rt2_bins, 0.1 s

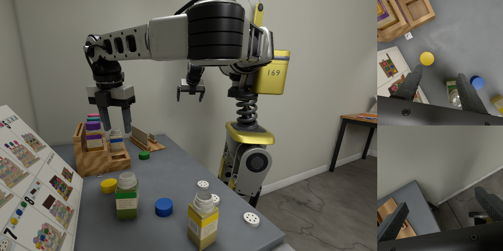R 254 -164 252, 12 -64 -76, -98 -19 0, 110. L 443 299 207, -2 -19 -98, -99 15 -1, 56. Base. Camera 219 773 344, 3 -97 -25, -100 -5 4

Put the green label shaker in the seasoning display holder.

0 128 128 128 128 128 128 0 118 144 126 129 128 141 126 128 128 128
